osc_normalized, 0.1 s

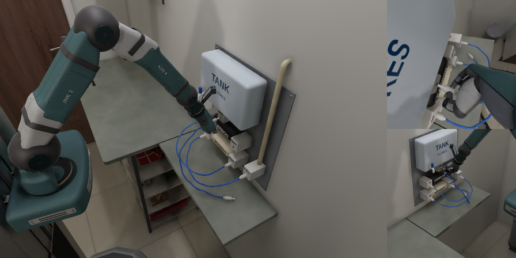R 633 176 1117, 49 67 -56, 11 -69 -72, 2, tips 19 34 107, 18 57 108, 7 45 62. Camera 287 -561 1775, 26 71 -65, 94 -34 0

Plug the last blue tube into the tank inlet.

[0.008, -0.002, 0.002, 0.000, 0.000, 0.000, 1.00, 0.000, 0.000, 0.000, 0.000, 0.000, 0.000, 0.000, 0.000, 0.000]
